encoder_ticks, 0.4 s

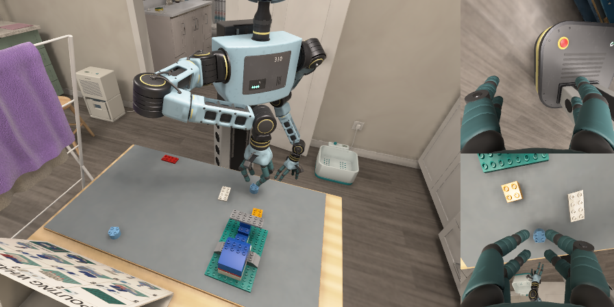R joints 99 54 -110 126 -94 77 36, 373 -171 918, 0 -1 -100, -81 -59 0, 23, tips 19 -19 131, 19 20 131, -19 19 131, -19 -19 131. L joints -34 -7 24 68 -154 41 -135, 59 268 468, 0 -18 -98, 0 -98 18, 112, tips 19 66 131, 19 -66 131, -19 -66 131, -19 66 131. Torso joints 703. Base. Camera 876 -520 1499, -70 35 -62, 43 90 3
3175,2662,798,3485,984,2924,2454,23,19,-19,131,19,20,131,-19,19,131,-19,-19,131,1660,1971,2318,2822,299,2520,517,112,19,66,131,19,-66,131,-19,-66,131,-19,66,131,703,0,0,2048

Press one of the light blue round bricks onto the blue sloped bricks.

3132,2639,780,3499,934,2895,2510,22,19,-19,131,19,20,131,-19,19,131,-19,-19,131,1664,1972,2318,2814,300,2517,515,112,19,66,131,19,-66,131,-19,-66,131,-19,66,131,704,0,0,2048
